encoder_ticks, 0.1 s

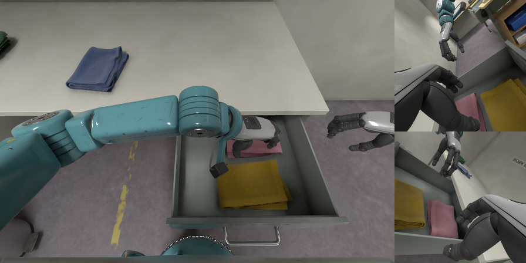R joints 42 97 -56 107 148 -39 -86, 418 -383 840, 13 20 -97, 52 82 24, 50, tips 15 15 125, 21 79 125, 4 80 125. L joints 70 11 -77 112 45 -62 22, 389 -140 848, 5 -17 -98, -28 94 -18, 68, tips 15 -6 125, 22 -88 126, 4 -88 126. Torso joints 215. Base. Head 0 57. Camera 178 0 1254, 54 0 -84, 0 -100 0
2522,3150,1411,3267,3735,1602,1072,50,15,15,125,21,79,125,4,80,125,2841,2169,1171,3318,2561,1348,2293,68,15,-6,125,22,-88,126,4,-88,126,215,0,0,2048,2048,2699

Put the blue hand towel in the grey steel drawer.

2521,3151,1412,3268,3734,1603,1074,50,15,14,125,21,79,125,4,80,125,2847,2227,1206,3374,2552,1302,2346,72,15,-3,125,21,-91,126,4,-91,126,215,0,0,2048,2048,2699
